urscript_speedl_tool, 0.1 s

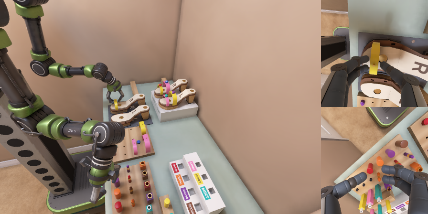R -163 591 236, 0 100 0, 32 0 95, 28, tips 0 -24 129, 12 22 130, -12 22 131. L -276 650 822, -6 100 -2, 95 6 29, 24, tips 0 21 145, 12 -20 146, -12 -20 146. Base. Camera 1539, 3 64 77, 100 -5 0

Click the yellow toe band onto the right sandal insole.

speedl(in_tool([0.000, 0.000, 0.000, 0.00, 0.00, 0.00]), a=5) # right
rq_move(197) # right
set_thumb([0.000, 0.000, 0.000]) # right
set_index([0.000, 0.000, 0.000]) # right
set_middle([0.000, 0.000, 0.000]) # right
speedl(in_tool([0.002, -0.005, -0.026, -0.18, -0.05, 0.00]), a=5) # left
rq_move(204) # left
set_thumb([0.000, 0.000, 0.000]) # left
set_index([0.000, 0.000, 0.000]) # left
set_middle([0.000, 0.000, 0.000]) # left
set_base([0.000, 0.000, 0.00])
